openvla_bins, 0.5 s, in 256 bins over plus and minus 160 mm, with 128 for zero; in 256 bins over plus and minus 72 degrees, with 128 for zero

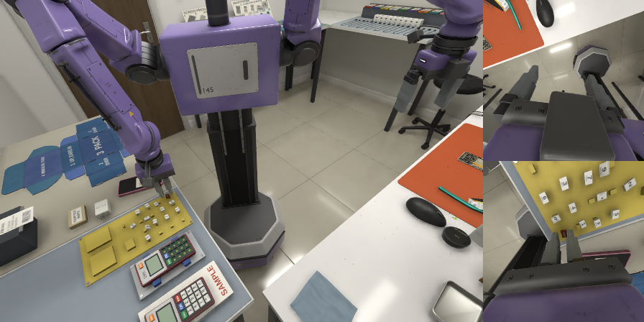R -238 94 703, 8 74 67, -92 32 -24, 16. L 446 -143 556, 7 74 67, -99 13 -3, 94. Base. Camera 559, -7 -74 -67

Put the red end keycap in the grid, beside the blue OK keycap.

128 133 133 128 128 128 44 128 128 128 128 128 128 255 128 128 128
